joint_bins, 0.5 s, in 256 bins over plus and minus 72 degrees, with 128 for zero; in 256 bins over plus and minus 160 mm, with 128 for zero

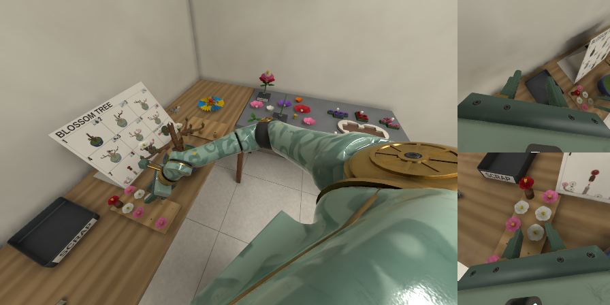R joints 69 28 -91 90 -132 35 -1, 536 7 62, 34 63 -70, 88 -48 0, 45. L joints 68 69 -41 94 -123 73 -17, 614 429 341, 71 -19 -67, -26 -97 0, 50. Torso joints 298. Base. Head -40 48. Camera 142 -50 591, 51 -43 -75, -64 -77 0

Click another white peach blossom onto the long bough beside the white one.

125 122 125 117 130 120 127 105 128 128 128 128 128 128 128 116 128 128 128 128 128 128
